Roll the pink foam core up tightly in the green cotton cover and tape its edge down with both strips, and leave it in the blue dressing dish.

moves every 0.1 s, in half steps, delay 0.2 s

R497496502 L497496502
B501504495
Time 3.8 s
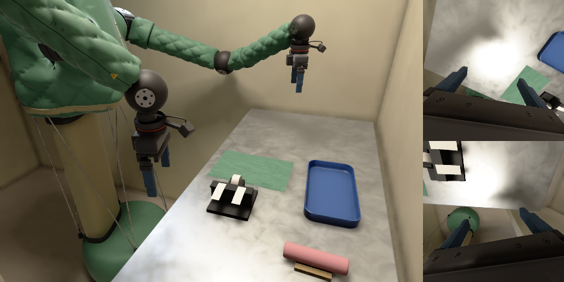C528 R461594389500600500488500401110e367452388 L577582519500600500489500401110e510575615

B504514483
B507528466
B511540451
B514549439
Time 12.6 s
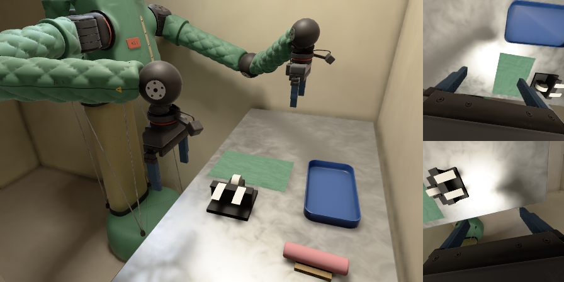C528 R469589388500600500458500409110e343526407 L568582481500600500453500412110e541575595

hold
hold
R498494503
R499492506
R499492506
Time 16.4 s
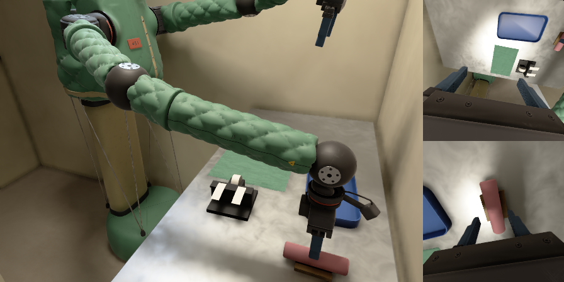C528 R550626363500600500460500408060e440544427 L575529460488598515453508412110e533503567

R494524506
R496514507
hold
hold
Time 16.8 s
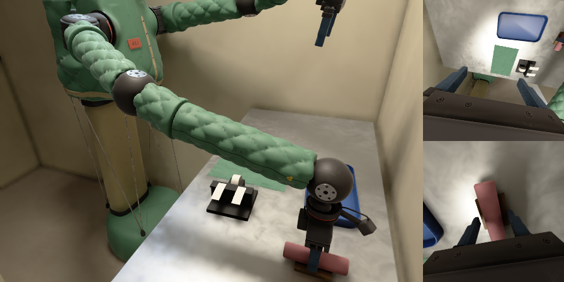C528 R550634362500600500460500408060e443549429 L574529460488598515453508412110e533503567

hold
R493494505500498500461
R494496503
hold
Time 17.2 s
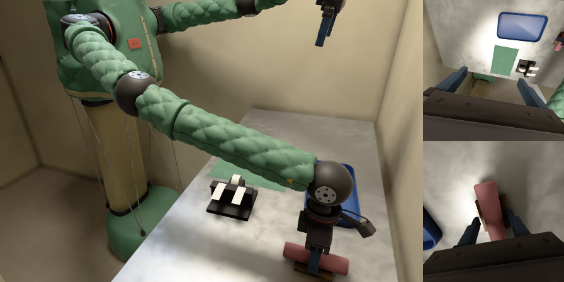C528 R550635362500600500460500408060e444550430 L574529460488598516453508412110e533503567

R495490509
R495466509
R495436509
R492414521498496499500e509466496 L494496506
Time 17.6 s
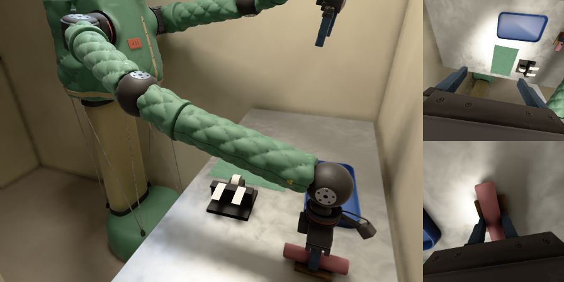C528 R550635362499600500461500408029e445550430 L575529460488598516453508412110e533503567

R485410542498488499500
R477422568500474500500
R471448590502462501500
R468468604500456500500e456490477
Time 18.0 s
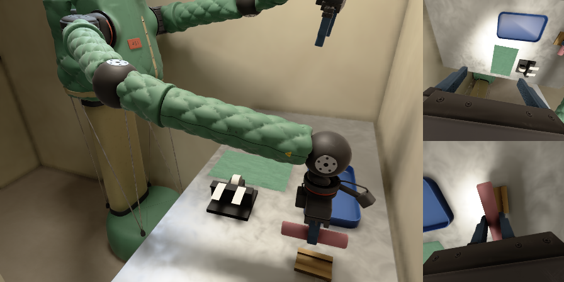C528 R548619367500600499466499406025e434540422 L574529460488598516453508412110e533503567

R467478606500456500500e462494482
R464482611502456501500e464498486
R465480609502456501500e475500490
R464482611502456501500e479500492
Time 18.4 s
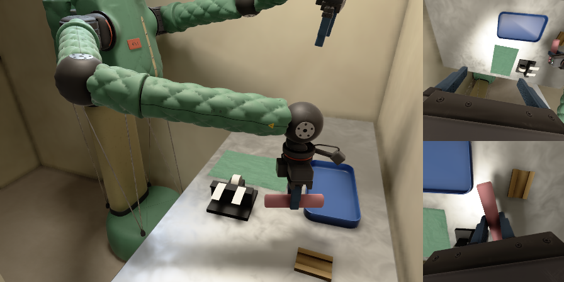C528 R541613389500600499497499400025e418535414 L574529460488598516453508412110e533504567

R465482609502458501500
R462486610502456501500
R464490611502454501500
R464498611501454503500e502508501
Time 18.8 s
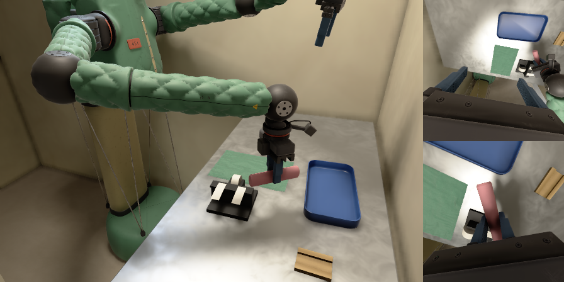C528 R533610411501600499529499404025e408532411 L574529460488598515453508412110e533504567

R465504609501456503500e502504501
R464510611502456501500
R465516609500456500500
R464520606500458500500
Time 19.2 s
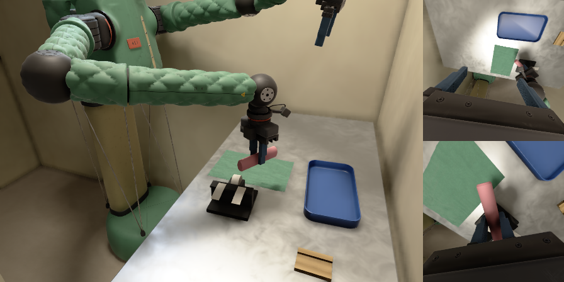C528 R526610434500600499558499419025e403531409 L574529460488598516453508412110e533503567

R464528606502460501500e518518506
R465534605502460501500e526518508
R469536598500462500500
R474534582500468500500
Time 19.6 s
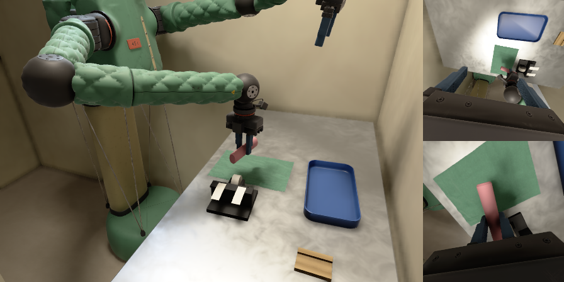C528 R518616456500600499580499440025e403534409 L574529460488598516453508412110e533504567

R480526562500476500500
R488514537502486501500
hold
hold
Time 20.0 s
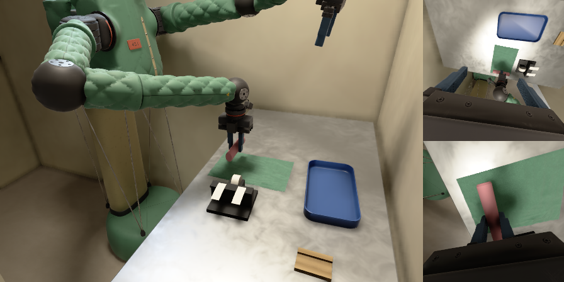C528 R514623471500600499591499459025e406537411 L574529460488598515453508412110e532504566

hold
R495518501
R493540500
R493546500
